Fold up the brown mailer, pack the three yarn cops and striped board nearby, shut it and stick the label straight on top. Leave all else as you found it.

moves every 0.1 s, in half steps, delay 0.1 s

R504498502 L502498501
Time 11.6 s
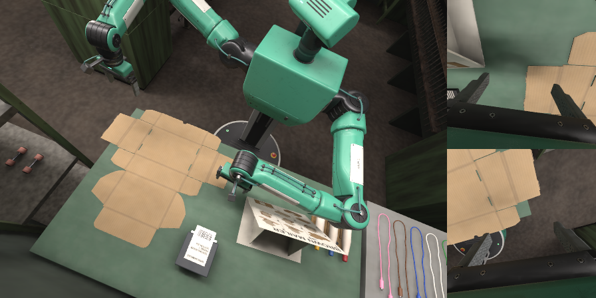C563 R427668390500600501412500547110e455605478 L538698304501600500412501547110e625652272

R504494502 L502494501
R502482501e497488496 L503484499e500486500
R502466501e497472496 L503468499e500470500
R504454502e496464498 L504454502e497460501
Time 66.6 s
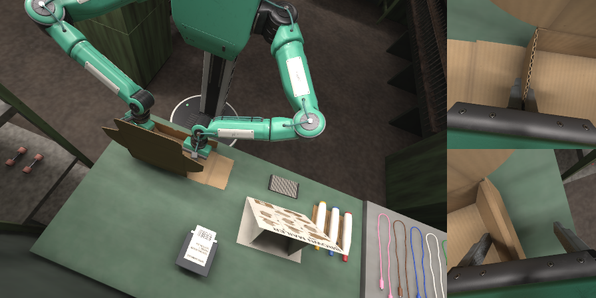C563 R436710357478596482414490550110e378620414 L498717330487593466407500537002e592632339

R493496487502474516500
R497498495
R498500500500498502500
hold
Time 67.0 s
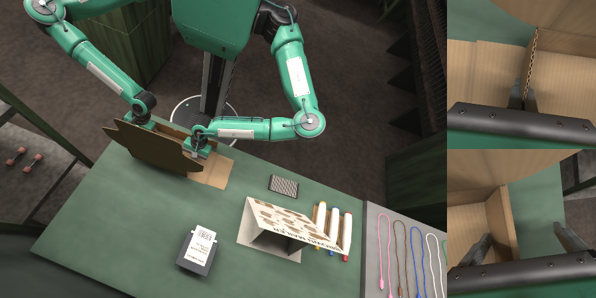C563 R434709354471593478408479532110e380617411 L498717330487593466407500537002e591632339

R500500500
R502502500500502500460
R509506496500502500460
R517510494500500500460
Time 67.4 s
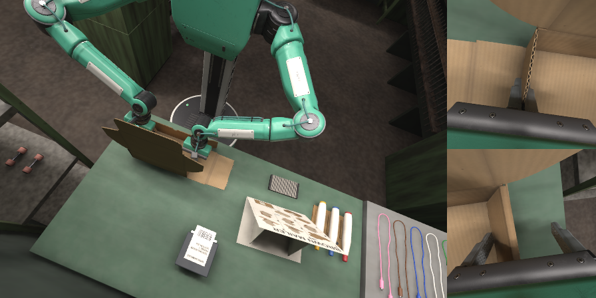C563 R434710353471593478408479532091e381617411 L498717330487593466407500537002e592632339

R519512494500500500460
R513514495500500502460
R500510498501502504474
hold
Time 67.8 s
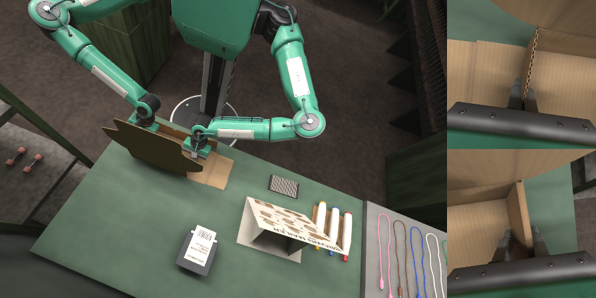C563 R438711352473594477407481532024e383619408 L498717330487593466407500537002e591632338

R508512498503500505500
hold
hold
R508518498
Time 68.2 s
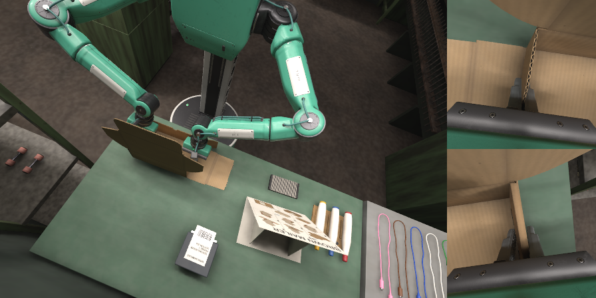C563 R437711352472593477407480532020e383619409 L498717330487593466407500537002e592632339

R510528498
R510536498
R510540498501500504506
R510544498503500505505
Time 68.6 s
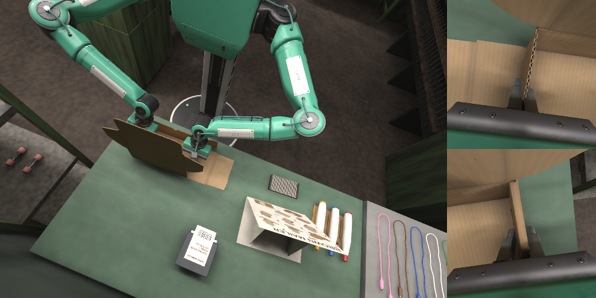C563 R437712352473593477407481532022e383620409 L498717330487593466407500537002e592632339

R510544500 L502522502
R512538499 L502518502
R510532500 L502512502
R510518500 L500506502
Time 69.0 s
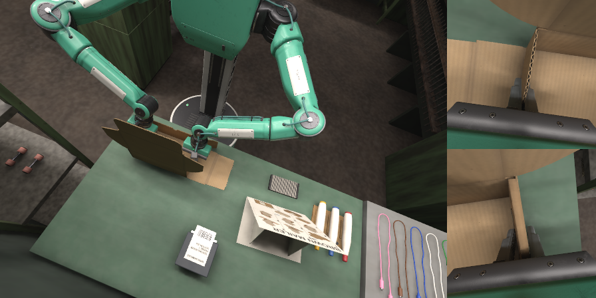C563 R437715352475594477407483532021e382622410 L498717330487593466407500537002e592632339

R510504500 L500500502e495492497
R510502500
hold
L498500509
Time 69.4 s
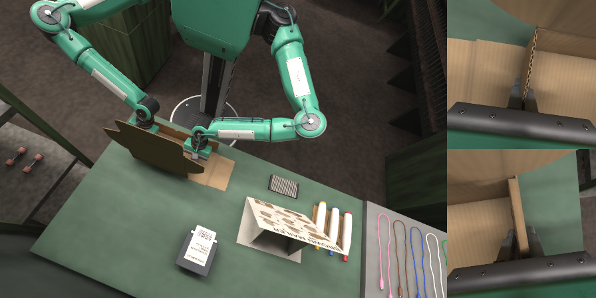C563 R438715351474594477407483532021e383622409 L498717329488593466407501536002e592631338

hold
R502502502501498506490 L498498509504504499540
R504502499498498498500 L499494506502500502540
R504502499493498489500 L500486498498496502540
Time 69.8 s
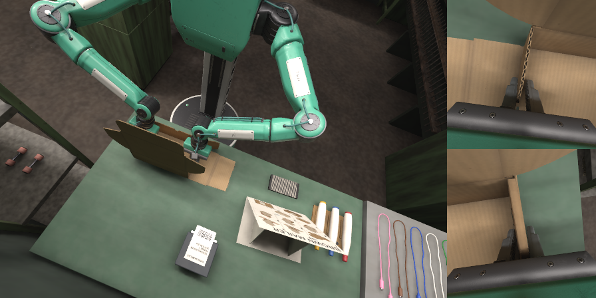C563 R439714351475594477407483532020e383621409 L498717330488594467407500536015e592631338

R503504497493498487491 L489482498494494501534
R503504497493498485493 L470480505490494502500
R500508500494500493494 L446484514491498504500
R500510500498500500495 L426488519493500504500e426508492
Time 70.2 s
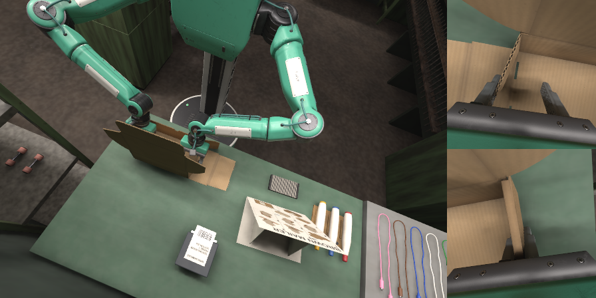C563 R440714351491595472405501532009e377623415 L494713330487592462405500532070e589631338

R500512500498500502495 L420494508
R500514500 L420496491
L437500477
L455500471
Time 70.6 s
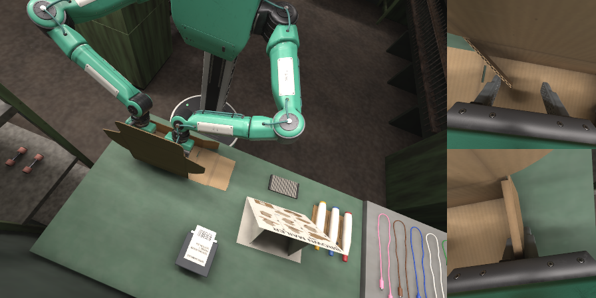C563 R440714351490595472405500533009e377623415 L477711330486591460405500532070e574633336

L479500480
L499496494
L533486517e526490498
L561472535e552478496
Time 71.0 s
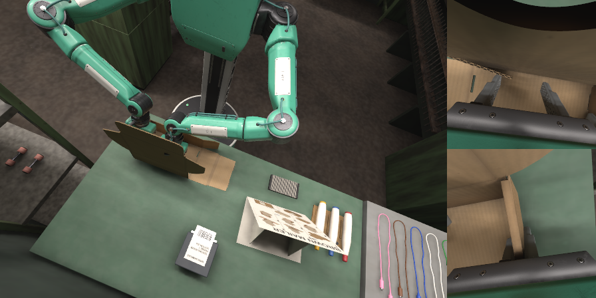C563 R440714351490595472405500533009e377623415 L474711327486591460405500532070e569633336

L576452528
L576440511
L548458504
L518484500
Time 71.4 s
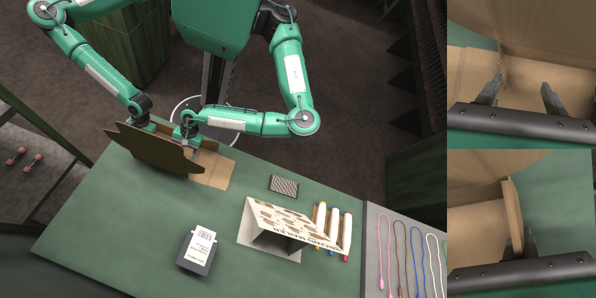C563 R440714351490595472405500533009e377623415 L487702332486590460405499532070e583627336

hold
hold
L538480516511500495460
L579462531521500491460e571462507
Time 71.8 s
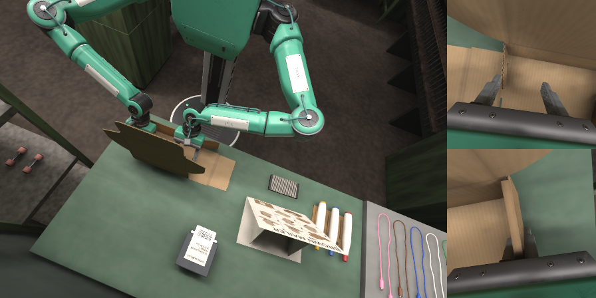C563 R440714351490595472405500533009e378623415 L489700332486591460405500532070e586626336

L599454539524500490460
L598460546526500490460
L587472558528500490473
L578484573528500490500
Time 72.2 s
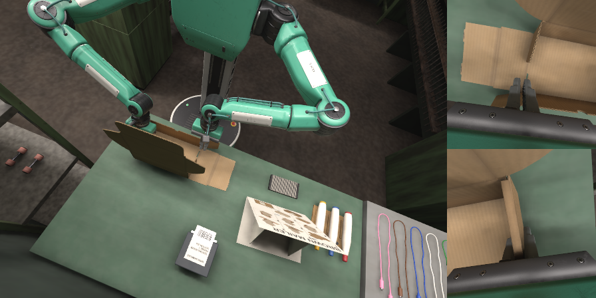C563 R440714351490595471405500533009e377623415 L510691341493597478405500532000e602619339

L568498583528500490500e545494519
L560514585526500490500e536504516
L541538563519500494500e519518512
L522562534511500495500e503530505
